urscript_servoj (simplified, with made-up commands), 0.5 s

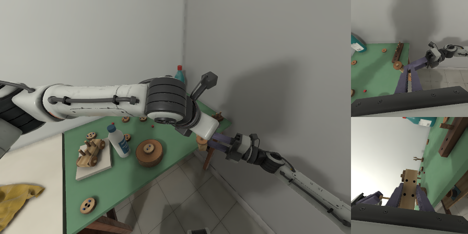R joints -9 49 -14 107 -36 35 -13, 458 -157 847, 55 84 0, 0 -1 -100, 43. L joints 91 12 -83 115 61 -72 -123, 417 -137 949, 42 -49 -76, -77 -64 0, 10. Torso joints 282. Base. Head -6 43. Camera 153 -8 1257, 73 -7 -68, -10 -100 0
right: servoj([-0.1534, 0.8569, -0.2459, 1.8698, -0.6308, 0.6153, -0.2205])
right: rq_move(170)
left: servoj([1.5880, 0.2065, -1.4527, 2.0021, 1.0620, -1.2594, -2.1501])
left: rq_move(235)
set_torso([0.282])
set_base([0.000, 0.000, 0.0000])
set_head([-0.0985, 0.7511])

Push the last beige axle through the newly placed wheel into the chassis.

right: servoj([-0.1537, 0.8558, -0.2450, 1.8694, -0.6298, 0.6163, -0.2215])
right: rq_move(190)
left: servoj([1.5705, 0.2082, -1.4711, 2.0060, 1.0351, -1.2482, -2.1425])
left: rq_move(255)
set_base([0.000, 0.000, -0.0003])
